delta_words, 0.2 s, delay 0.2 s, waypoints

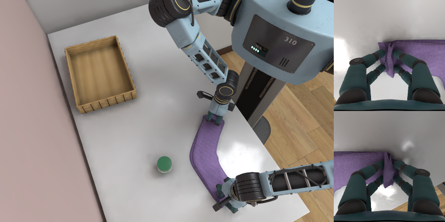R 194 869 442, -3 100 -7, 41 7 91, 17, tips 19 -16 131, 19 17 131, -19 16 131, -19 -17 131. L 211 868 139, -4 100 6, -52 -7 85, 14, tips 18 15 132, 19 -16 131, -19 -17 131, -19 17 131. Base. Camera 886, 0 88 48, 100 0 0

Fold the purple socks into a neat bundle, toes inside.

R left 3 down 1 near 6 tipaway 0 close 13t500508500i500494500m500494500r500508500 L left 3 down 3 away 5 tipaway 0 close 14t500491499i500507500m500506500r500492500 B500500500
